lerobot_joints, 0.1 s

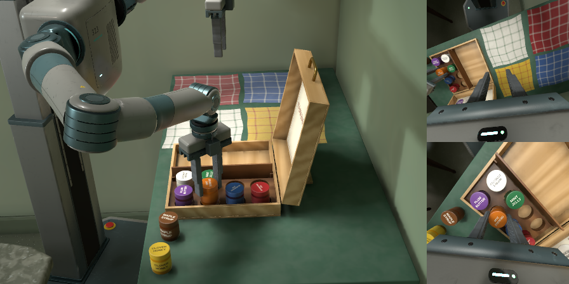R joints 97 54 -111 125 -96 75 -67, 489 -270 873, 0 0 -100, 67 74 0, 48. L joints 122 30 -100 122 117 -81 90, 448 89 1108, 0 -1 -100, -5 100 -1, 47. Torso joints 689. Base. Camera 829 -1424 1751, -23 82 -52, 97 23 -5
{"right_j1.pos": 96.9, "right_j2.pos": 53.5, "right_j3.pos": -111.3, "right_j4.pos": 124.5, "right_j5.pos": -95.7, "right_j6.pos": 74.5, "right_j7.pos": -67.1, "right_grip.pos": 37, "left_j1.pos": 122.2, "left_j2.pos": 29.9, "left_j3.pos": -100.3, "left_j4.pos": 122.4, "left_j5.pos": 116.8, "left_j6.pos": -80.8, "left_j7.pos": 90.4, "left_grip.pos": 37, "t1.pos": 688.8, "forward.pos": 0.0, "left.pos": 0.0, "turn_left.pos": 0.0}

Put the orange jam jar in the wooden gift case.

{"right_j1.pos": 95.8, "right_j2.pos": 53.3, "right_j3.pos": -111.6, "right_j4.pos": 124.2, "right_j5.pos": -96.8, "right_j6.pos": 73.8, "right_j7.pos": -66.9, "right_grip.pos": 32, "left_j1.pos": 122.2, "left_j2.pos": 29.9, "left_j3.pos": -100.3, "left_j4.pos": 122.4, "left_j5.pos": 116.8, "left_j6.pos": -80.8, "left_j7.pos": 90.4, "left_grip.pos": 37, "t1.pos": 688.8, "forward.pos": 0.0, "left.pos": 0.0, "turn_left.pos": 0.0}
